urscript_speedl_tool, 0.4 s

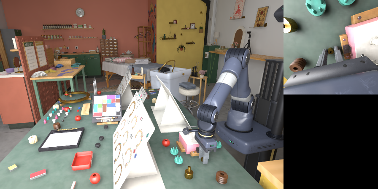R 266 534 667, 0 100 0, -14 0 99, 25. Base. Camera 547, -1 31 95, 100 3 0

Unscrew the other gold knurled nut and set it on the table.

speedl(in_tool([-0.002, 0.001, -0.040, 0.00, 0.00, 0.00]), a=5)
rq_move(182)
set_base([0.000, 0.000, 0.000])
